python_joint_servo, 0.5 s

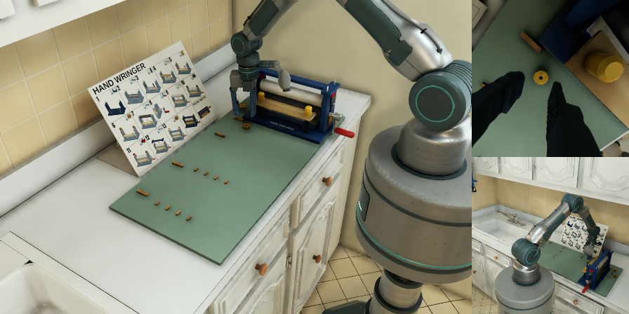R joints 33 53 87 -2 42 -128, 536 -338 81, -5 0 -100, -99 -11 5, 37. Torso joints 330. Base. Camera 290 936 852, 18 -78 -60, -98 -22 -2
arm.servo_j([0.578, 0.924, 1.522, -0.039, 0.741, -2.226])
arm.gripper.move(0.037)
torso.move(0.330)
base.move(0.000, 0.000, 0.000)

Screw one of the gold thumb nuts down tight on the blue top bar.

arm.servo_j([0.576, 0.939, 1.527, -0.046, 0.714, -2.282])
